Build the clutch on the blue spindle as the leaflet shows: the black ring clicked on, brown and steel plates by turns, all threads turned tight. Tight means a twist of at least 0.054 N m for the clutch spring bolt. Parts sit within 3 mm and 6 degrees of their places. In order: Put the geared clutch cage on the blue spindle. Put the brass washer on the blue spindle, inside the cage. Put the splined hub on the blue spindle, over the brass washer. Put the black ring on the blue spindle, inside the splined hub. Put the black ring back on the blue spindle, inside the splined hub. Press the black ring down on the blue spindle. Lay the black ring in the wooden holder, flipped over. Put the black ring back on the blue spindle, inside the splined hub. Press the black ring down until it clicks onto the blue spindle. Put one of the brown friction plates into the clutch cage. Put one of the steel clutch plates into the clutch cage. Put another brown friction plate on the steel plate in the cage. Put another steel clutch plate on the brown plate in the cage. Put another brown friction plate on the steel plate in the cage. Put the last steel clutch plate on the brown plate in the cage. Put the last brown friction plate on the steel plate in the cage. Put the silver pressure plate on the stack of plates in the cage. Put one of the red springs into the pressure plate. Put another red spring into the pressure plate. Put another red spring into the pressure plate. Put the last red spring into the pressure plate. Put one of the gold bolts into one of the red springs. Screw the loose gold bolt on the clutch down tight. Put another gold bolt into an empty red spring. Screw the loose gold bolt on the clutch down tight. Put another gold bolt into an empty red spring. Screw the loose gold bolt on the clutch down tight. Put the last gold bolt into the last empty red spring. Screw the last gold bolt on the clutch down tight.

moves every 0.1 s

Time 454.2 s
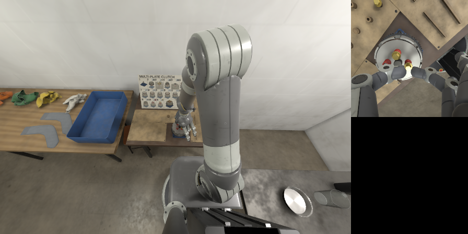C556 R517688354500600500568500427010t500481658i530600673m500514660r470600674e524532309

R501499501500452500500t500499500i500514491r500515490
R501500501500447500500i500516490r500516490
R500500500500445500500i500513491m500501500r500515489e519500506
R500500500500445500500i500510493r500511492
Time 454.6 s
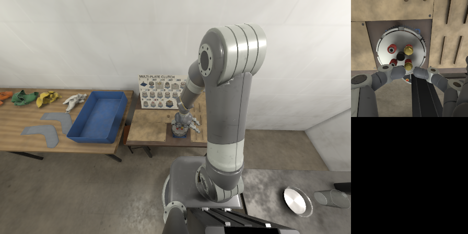C556 R518688355500600500600500500014t500480658i530617663m500517660r470618662e531532311

R500500501500446500500i500508494r500507494
R500500501500446500500i500506495
R499500501500445500500r500502498
R499500500500445500500
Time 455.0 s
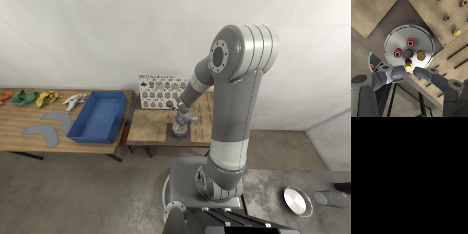C556 R517688355500600501566499575014t500480658i530624657m500517660r470624657e538532313

R500500500500446500500
R500500500499446500500
R499500500499445500500
R499500500500445500500e520504506
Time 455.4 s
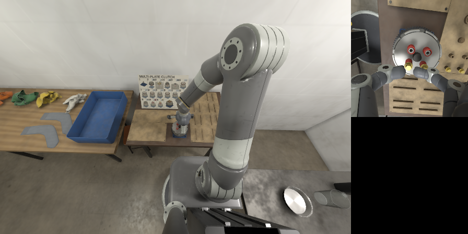C556 R517688355500600500487500599014t500480658i530624657m500517660r470624657e544533315

R499500499500445500500
R500500499500446500500
R500500500500445500500
R500500499500445500500
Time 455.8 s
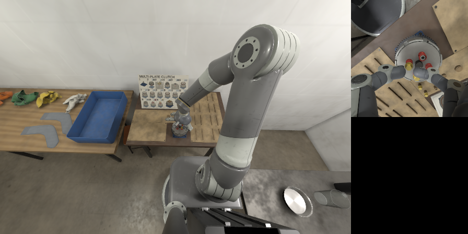C556 R517688355500600500416500555014t500480658i530624657m500517660r470624657e553535317

R500500499500446500500
R500500499500446500500
R499500499500446500500
R500500500500447500500
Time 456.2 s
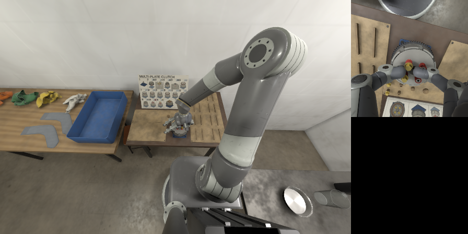C556 R517688354500600500403500475014t500480658i530625657m500517660r470624657e560537319

R501501499500450500500
R501502500500454499500e516509507
R500502500500462499500
R500502500500472500500
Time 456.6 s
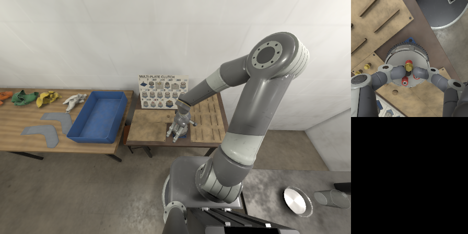C556 R517689354500600500439500421014t500480658i530625657m500517660r470624657e567541321

R500501499500485500500
hold
R500500500500500500500
hold
Rt500504500m500496500
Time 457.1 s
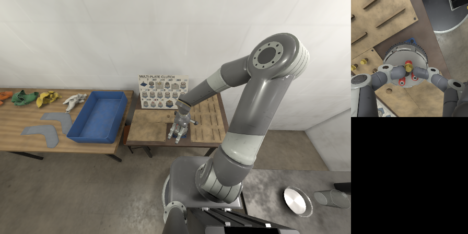C556 R517689354500600500446500416014t500480658i530625657m500517660r470624657e568542322

Rt500505500m500494500
Rt500505500
Rt500504500m500494500
Rt500499499m500494499
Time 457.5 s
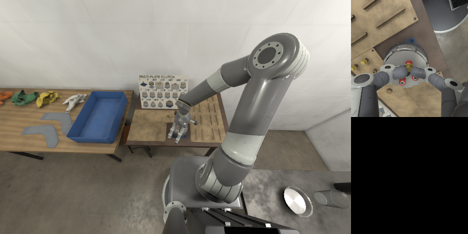C556 R517689354500600500445500416005t500484659i530625657m500512661r470624657e568542322

Rt500501498m500498498
Rt500503497i500495504m500495496r500495504
Ri500493506r500493506
R500500500500501500500t500504498i500492506r500492506
